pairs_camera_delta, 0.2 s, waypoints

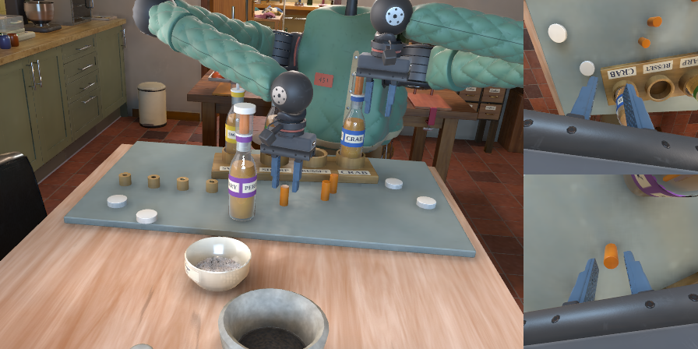R 53 21 1109, -4 92 40, -93 -19 33, 36. L 266 -150 1138, -4 92 40, -93 -19 32, 36. Base. Camera 1449, 4 -92 -40

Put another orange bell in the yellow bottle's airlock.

R: rotation rx=-0.1 ry=-0.1 rz=-0.4 grip=-22 | L: position x=+0 y=-1 z=+0 rotation rx=-0.2 ry=+0.6 rz=+0.5 | base forward=+0 left=+0 turn_left=+0.0
